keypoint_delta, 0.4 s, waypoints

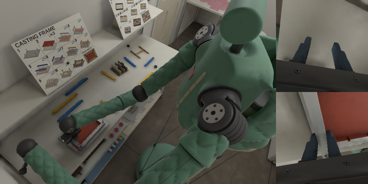R -274 1142 489, 0 100 0, 56 0 83, 19. L -408 1092 332, 0 100 0, -90 0 43, 46. Base. Camera 2027, 9 78 62, 99 -12 0

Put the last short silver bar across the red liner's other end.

R500506500511500516490500484 L500500500
